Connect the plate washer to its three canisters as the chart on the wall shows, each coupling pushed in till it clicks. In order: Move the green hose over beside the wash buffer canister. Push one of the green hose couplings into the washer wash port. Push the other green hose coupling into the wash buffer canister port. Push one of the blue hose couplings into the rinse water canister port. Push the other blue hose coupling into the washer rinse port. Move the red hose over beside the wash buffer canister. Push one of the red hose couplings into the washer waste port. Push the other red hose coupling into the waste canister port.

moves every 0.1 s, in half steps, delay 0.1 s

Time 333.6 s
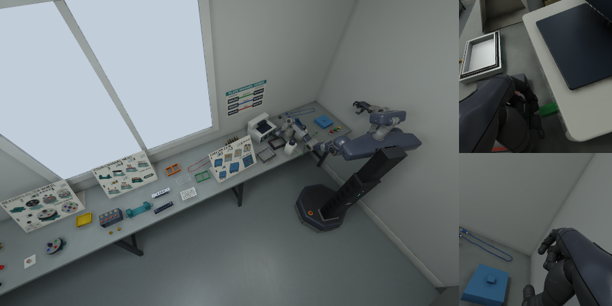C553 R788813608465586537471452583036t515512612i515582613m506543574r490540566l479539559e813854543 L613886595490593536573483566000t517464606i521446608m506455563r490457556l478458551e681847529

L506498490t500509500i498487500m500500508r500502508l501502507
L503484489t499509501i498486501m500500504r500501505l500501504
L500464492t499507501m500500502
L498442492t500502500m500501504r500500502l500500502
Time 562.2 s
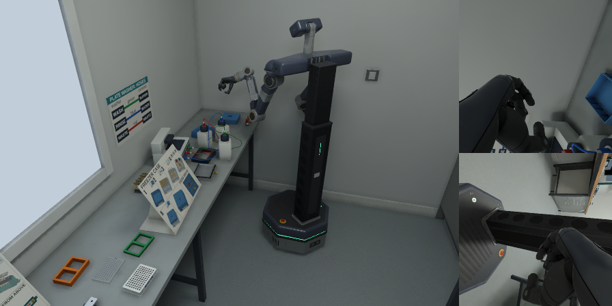C530 R641823803437571467551506414013t517527606i517567608m506543574r490541566l478539560e626721813 L481692795448579466575522438017t517475607i517430608m506457574r490460566l479461559e541724763

L507498497
hold
hold
hold
hold
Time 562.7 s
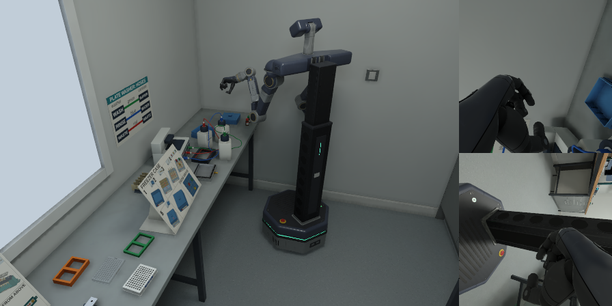C530 R641824803437571467551506414013t517527606i517567608m506543574r490541566l478539560e626721813 L483692795446579470572524435017t517475607i517430608m506457574r490460566l479461559e542725762

L499500497
hold
hold
hold
hold
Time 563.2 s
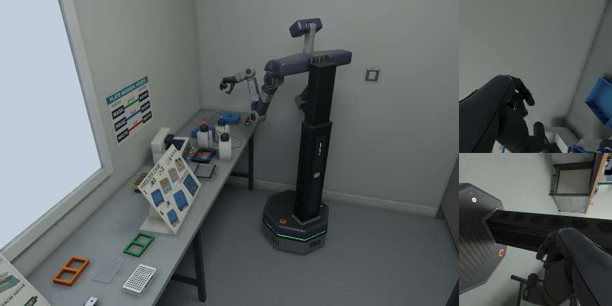C530 R641824803437571467551506414013t517527606i517567608m506543574r490541566l478539560e626721813 L483692795446579470572524435017t517475607i517430608m506457574r490460566l479461559e542725762

hold
hold
hold
hold
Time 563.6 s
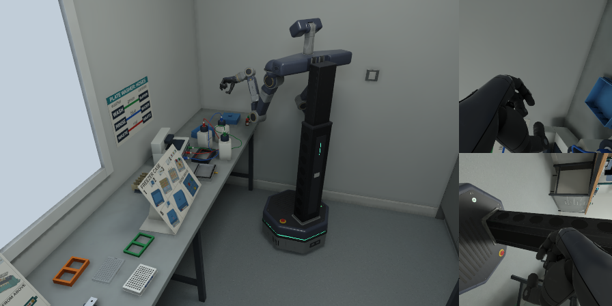C530 R641824803437571467551506414013t517527606i517567608m506543574r490541566l478539560e626721813 L483692795446579470572524435017t517475607i517430608m506457574r490460566l479461559e542725762

hold
hold
hold
hold
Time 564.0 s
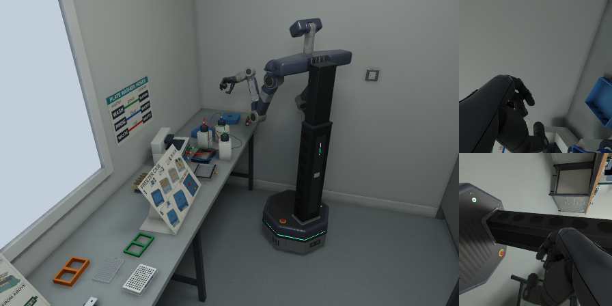C530 R641824803437571467551506414013t517527606i517567608m506543574r490541566l478539560e626721813 L483692795446579470572524435017t517475607i517430608m506457574r490460566l479461559e542725762

done
